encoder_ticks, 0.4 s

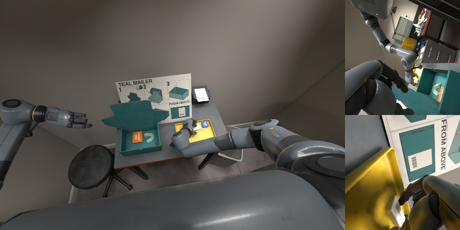R joints 36 35 -97 85 -7 -90 86, 471 -202 872, 7 -67 -74, 99 -1 10, 25, tips 17 18 123, 26 75 125, 6 44 75, -13 40 66. L joints 7 54 -7 70 -63 96 42, 467 332 1096, 32 -50 -81, 48 82 -32, 17, tips 17 -23 123, 26 -69 125, 6 -44 75, -13 -40 67. Torso joints 874. Base. Head -9 57. Camera 118 -10 1615, 53 -8 -84, -15 -99 0
2459,2443,943,3012,1966,1028,3032,25,17,18,123,26,75,125,6,44,75,-13,40,66,2130,2663,1971,2846,1331,3143,2521,17,17,-23,123,26,-69,125,6,-44,75,-13,-40,67,874,0,0,2048,1949,2700

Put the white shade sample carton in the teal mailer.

2459,2445,943,3016,1966,1026,3031,16,17,25,124,26,67,125,6,44,75,-13,41,66,2130,2663,1972,2847,1331,3143,2521,17,17,-23,123,25,-69,125,6,-44,76,-13,-40,66,874,0,0,2048,1950,2699
